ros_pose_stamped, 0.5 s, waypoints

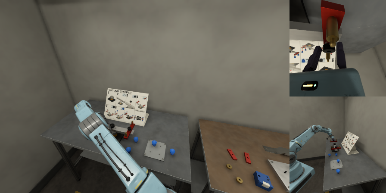R 812 37 128, 32 -19 -93, 49 87 -1, 44. Base. Camera 11 129 747, 68 -54 -50, -62 -79 0
pose: {position: {x: 0.8117, y: 0.0368, z: 0.1281}, orientation: {x: 0.249, y: 0.950, z: -0.053, w: 0.180}}
gripper: {position: 0.0441}
base: {forward: 0.0000, left: 0.0000, turn_left: 0.000}

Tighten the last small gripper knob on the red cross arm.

pose: {position: {x: 0.7929, y: 0.0377, z: 0.1282}, orientation: {x: -0.177, y: 0.967, z: 0.035, w: 0.183}}
base: {forward: -0.0002, left: -0.0002, turn_left: 0.000}
